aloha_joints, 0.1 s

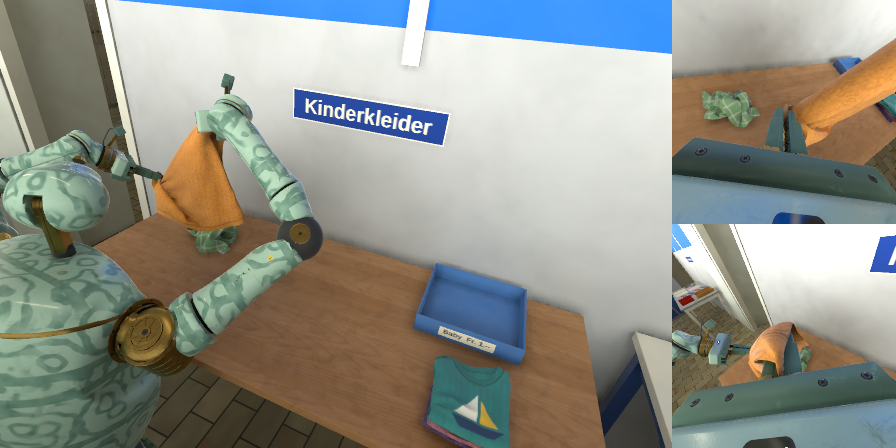R joints 131 33 -64 94 113 -72 45, 534 -27 1370, 61 73 -32, 77 -64 0, 3. L joints 124 71 -79 125 110 -68 51, 520 212 1169, 69 -49 -53, -53 -84 9, 4. Torso joints 233. Base. Camera -220 -704 1665, 79 34 -51, 43 -90 6
[2.169, 1.237, -1.377, 2.173, 1.916, -1.180, 0.891, 0.04, 2.289, 0.576, -1.113, 1.632, 1.974, -1.252, 0.783, 0.03, 0.233, 0.000, 0.000, 0.000]

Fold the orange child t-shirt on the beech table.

[2.171, 1.181, -1.380, 2.206, 1.834, -1.176, 0.991, 0.02, 2.374, 0.483, -1.127, 1.478, 2.031, -1.336, 0.782, 0.02, 0.233, 0.000, 0.000, 0.000]
